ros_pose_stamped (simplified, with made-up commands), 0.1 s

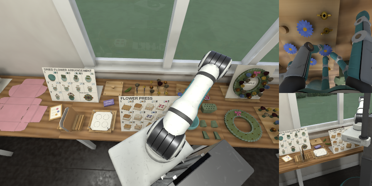R 270 -583 48, 1 0 -100, -99 15 -1, 28, tips 0 -22 147, 106 -34 135, 13 19 147, -13 18 147, -105 -34 136. Base. Camera 3 144 943, 49 -30 -82, -52 -86 0
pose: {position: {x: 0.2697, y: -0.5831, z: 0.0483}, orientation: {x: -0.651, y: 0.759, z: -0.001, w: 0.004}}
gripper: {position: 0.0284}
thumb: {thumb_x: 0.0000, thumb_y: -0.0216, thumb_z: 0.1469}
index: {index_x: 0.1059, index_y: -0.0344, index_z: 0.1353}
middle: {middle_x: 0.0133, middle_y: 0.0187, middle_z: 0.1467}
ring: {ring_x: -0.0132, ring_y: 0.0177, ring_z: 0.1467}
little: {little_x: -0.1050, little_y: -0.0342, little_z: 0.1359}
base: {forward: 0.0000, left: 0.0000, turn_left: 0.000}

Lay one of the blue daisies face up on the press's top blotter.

pose: {position: {x: 0.2782, y: -0.5625, z: 0.0934}, orientation: {x: -0.666, y: 0.746, z: 0.003, w: 0.014}}
gripper: {position: 0.0132}
thumb: {thumb_x: 0.0000, thumb_y: -0.0156, thumb_z: 0.1443}
index: {index_x: 0.1007, index_y: -0.0328, index_z: 0.1396}
middle: {middle_x: 0.0109, middle_y: 0.0150, middle_z: 0.1446}
ring: {ring_x: -0.0107, ring_y: 0.0144, ring_z: 0.1447}
little: {little_x: -0.0993, little_y: -0.0323, little_z: 0.1396}
base: {forward: 0.0001, left: 0.0001, turn_left: 0.000}
